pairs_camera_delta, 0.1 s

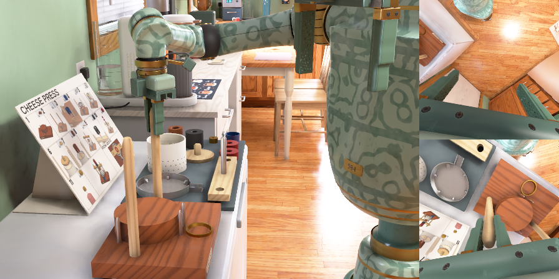R -119 -26 1117, 2 95 31, 58 24 -77, 19. L 145 -78 580, 1 95 31, 48 26 -84, 110. Base. Camera 1375, -1 -95 -31

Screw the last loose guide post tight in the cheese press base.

R: position x=+0 y=+1 z=-1 rotation rx=-0.4 ry=-1.3 rz=-0.8 grip=+15 | L: position x=+0 y=+0 z=+0 | base forward=+0 left=+0 turn_left=+0.0
